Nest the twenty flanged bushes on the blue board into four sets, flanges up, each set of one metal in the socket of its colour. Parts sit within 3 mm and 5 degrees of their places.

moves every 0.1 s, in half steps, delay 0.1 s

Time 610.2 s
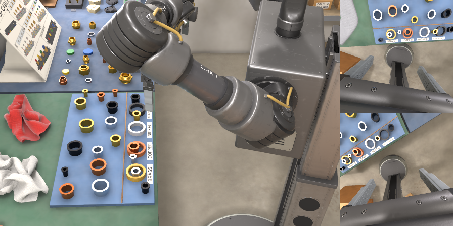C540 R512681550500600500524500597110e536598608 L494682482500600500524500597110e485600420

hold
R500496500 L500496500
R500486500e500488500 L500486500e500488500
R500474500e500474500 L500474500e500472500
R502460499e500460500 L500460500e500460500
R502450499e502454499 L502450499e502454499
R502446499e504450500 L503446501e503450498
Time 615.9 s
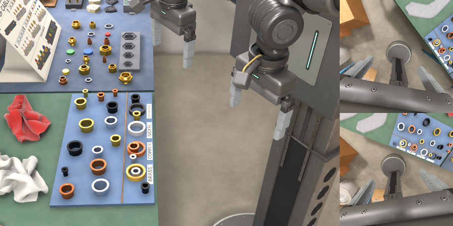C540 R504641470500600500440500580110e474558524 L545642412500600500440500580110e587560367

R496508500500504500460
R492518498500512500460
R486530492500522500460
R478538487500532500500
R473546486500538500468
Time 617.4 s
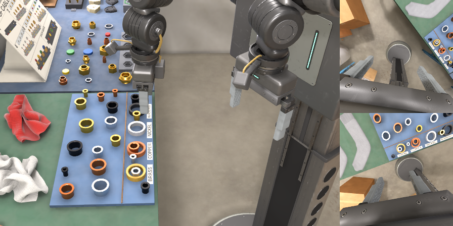C540 R488674463500600500512500599064e461582513 L545642412500600500440500580110e587560367

R469578491500540500500
R468578494499540503500
R468574494499538503500
R468574494498538501500e489556493
R467576492500540500500e490554492
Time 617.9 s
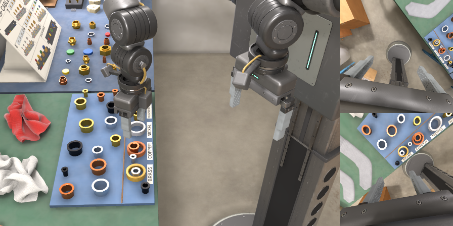C540 R480693460500600500545500589064e456598510 L545642412500600500440500580110e587560367

R466576495500540500500
R466574495500540500500
R466574495498540501500
R466572495498540501500
R466568497498540501500
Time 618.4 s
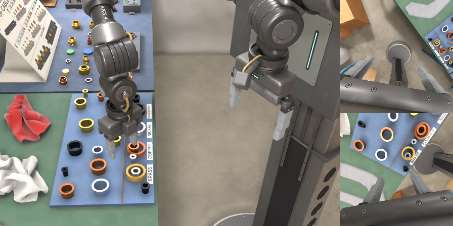C540 R472712459501600500573499568064e454612508 L545642412500600500440500580110e587560367

R466566497500540500500
R466566497500540500500
R466562497501538502500
R466556497499540503500
R467552499498540501500
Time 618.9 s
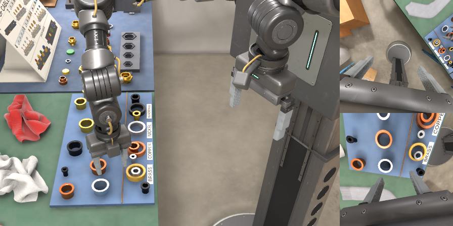C540 R463729458501600500592499540064e454626507 L545642412500600500440500580110e587560367

R467546499498540501500
R468540501500536500500
R476532498500528500500
R484526500500518500500
R493514500
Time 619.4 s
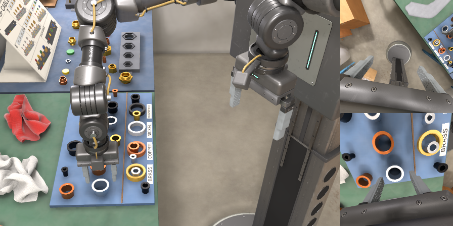C540 R456740457501600500599499511064e455635507 L545642412500600500440500580110e587560367

hold
hold
hold
R502510499499500503500
R503518498
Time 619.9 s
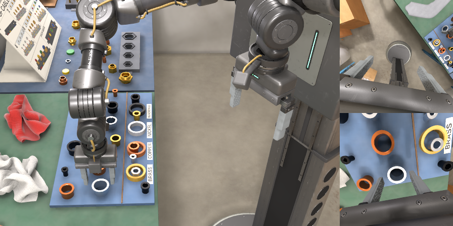C540 R454742457500600500600500506064e456637507 L545642412500600500440500580110e587560367

R504522500
R500514500
R500508500
hold
hold
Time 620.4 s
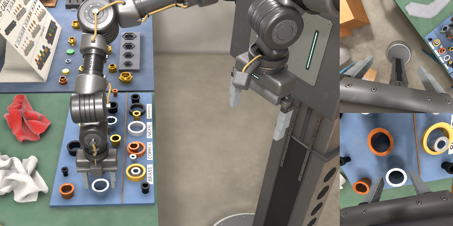C540 R454746457499600500600501506064e456639506 L545642412500600500440500580110e587560367

R500500500500500500474
hold
hold
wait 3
R500496500
R500484500
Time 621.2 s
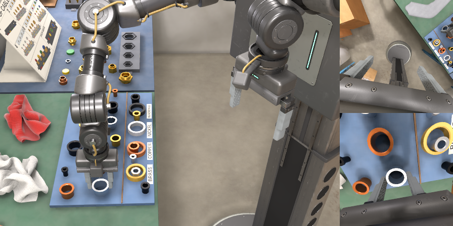C540 R454746457499600500600501506049e457640506 L545642412500600500440500580110e587560367

R501468502
R502456508
R507452519
R512456539502500499500e484462540
R516464558e483466550
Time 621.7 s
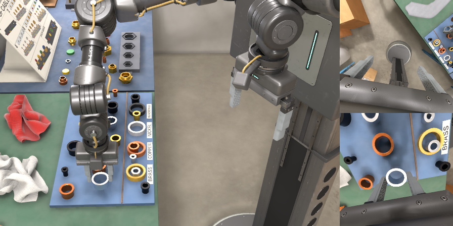C540 R455739459499600500600501506048e455634509 L545642412500600500440500580110e587560367

R523474577504500500500
R530482592
R533488597504500500500
R534494599
R533500597504500500500
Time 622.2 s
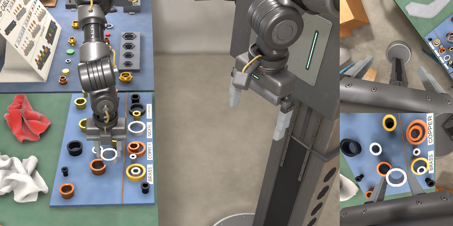C540 R460733478499600502600501506048e451629525 L545642412500600500440500580110e587560367

R536504598
R537508597504500500500
R537510597
R538514598504500500500e510506571
R536516595e516510572
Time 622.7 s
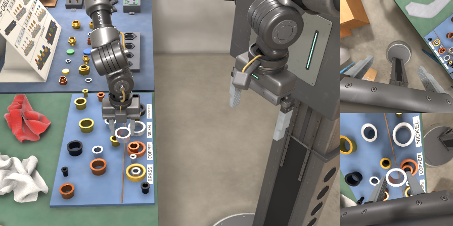C540 R469734502499600505600501506048e451630545 L545642412500600500440500580110e587560367

R535520586504500500500e518524573
R531522570e521530567
R523526549
R514526531502500499500
R506518513
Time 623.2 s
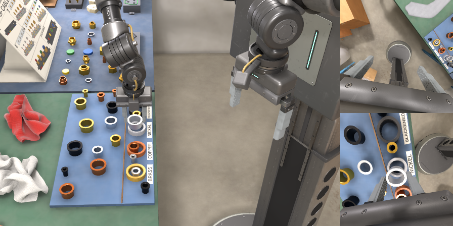C540 R476738521499600507600501506048e455635562 L545642413500600500440500580110e587560367

hold
R500500500
hold
hold
hold
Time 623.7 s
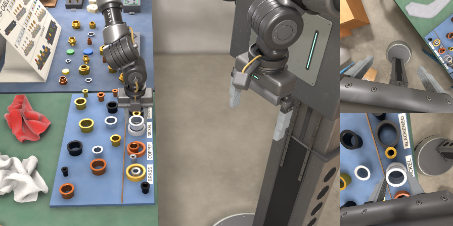C540 R477742524499600508600500506048e455636563 L545642412500600500440500580110e587560367

hold
R499502498
R501506497
R501506497
R501504497498500501500
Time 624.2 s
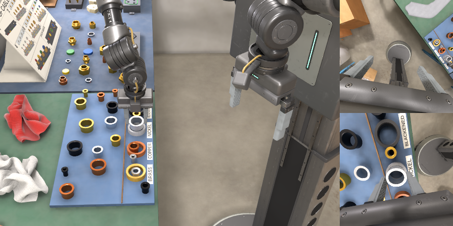C540 R477742523499600508600500506048e455637563 L545642412500600500440500580110e587560367

R499504498493500500500
R501506502490500499500
R499508503488500500500
R499510503491500501500
R501510502
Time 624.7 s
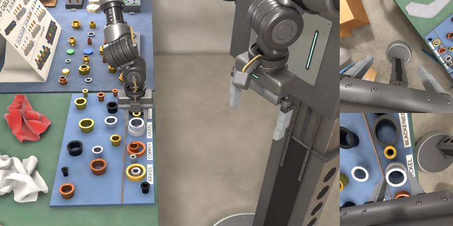C540 R477744524500600501600500506048e457637567 L545642413500600500440500580110e587560367

R500510500497500499500
hold
R500506500500500500510
R502502499500500500508
hold
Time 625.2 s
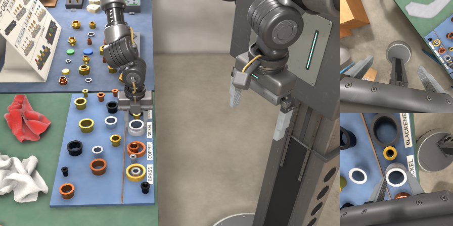C540 R477746524500600500600500506048e458638570 L545642412500600500440500580110e587560367

R500500500
hold
hold
hold
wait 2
R500486500
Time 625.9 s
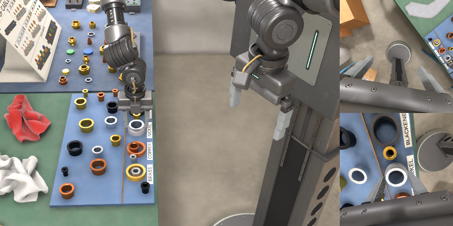C540 R477746523500600500600500506056e458639570 L545642412500600500440500580110e587560367

R498476501
R490474503
R475482506
R452488513
R431494518
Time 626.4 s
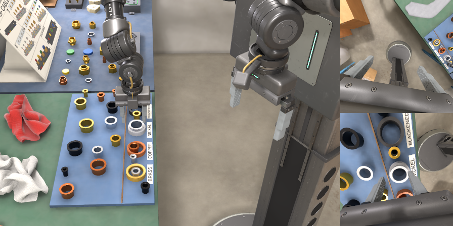C540 R474742524500600500600500506056e458636572 L545642412500600500440500580110e587560367

R421500520
R421504520
R437504515
R460502510
R483500506
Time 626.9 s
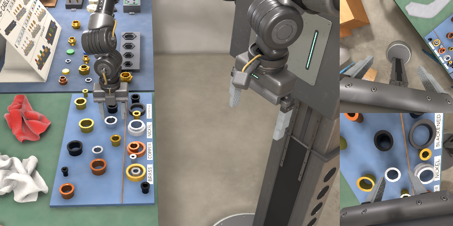C540 R456742528500600499600500506056e459633576 L545642413500600500440500580110e587560367

hold
R500500500
hold
hold
R500510500503500501500
R502520499
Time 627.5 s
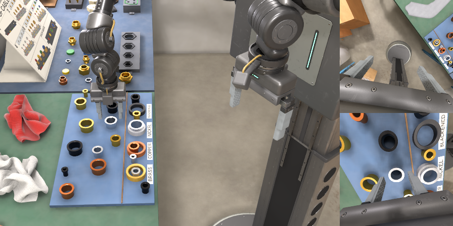C540 R455742529500600500600500506056e460633576 L545642412500600500440500580110e587560367

R502522499
R502516499
R500510500
hold
R500500500
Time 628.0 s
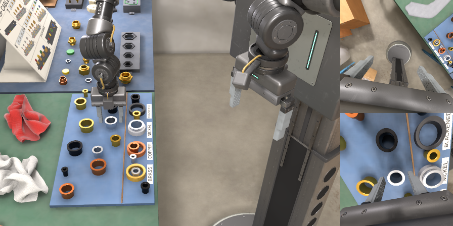C540 R455746529500600501600500506056e459635574 L545642412500600500440500580110e587560367

R500498500500500500474
hold
hold
hold
hold
hold
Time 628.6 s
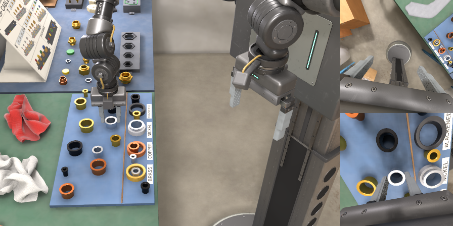C540 R455746529500600501600500506041e459635574 L545642412500600500440500580110e587560367

R500498500
R500486500
R502472499
R508464498e500476507
R520464495502500499500
R536468490504500500500
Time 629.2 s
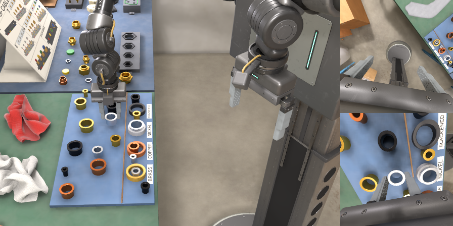C540 R456741529500600501600500506041e459632575 L545642413500600500440500580110e587560367

R550476486507500500500
R559486485507500500500
R562492483507500500500
R563498485506500499500
R559502485506500499500
